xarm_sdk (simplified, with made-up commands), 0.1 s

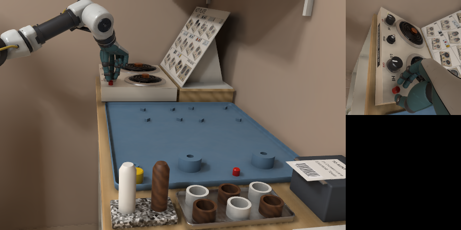R 624 -125 95, 3 3 -100, 77 63 4, 20, tips 15 29 125, 24 64 126, 6 64 126, -10 41 64, -21 40 59. Base. Camera 136 -1229 369, 53 78 -32, 84 -54 6
arm.set_servo_cartesian([624.2, -125.2, 95.3, 177.7, -0.2, 129.3])
arm.set_gripper_position(175)
arm.move_thumb(14.7, 29.4, 124.5)
arm.move_index(23.7, 64.1, 125.6)
arm.move_middle(6.3, 64.1, 125.5)
arm.move_ring(-9.6, 41.5, 64.0)
arm.move_little(-21.4, 40.0, 58.5)
base.move(0.0, 0.0, 0.0)

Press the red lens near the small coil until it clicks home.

arm.set_servo_cartesian([620.1, -134.8, 98.6, 179.7, -0.2, 129.3])
arm.set_gripper_position(173)
arm.move_thumb(14.8, 29.5, 124.5)
arm.move_index(23.7, 64.8, 125.5)
arm.move_middle(6.2, 63.6, 125.6)
arm.move_ring(-9.6, 40.5, 65.0)
arm.move_little(-21.4, 39.0, 59.5)
base.move(0.0, 0.1, 0.0)
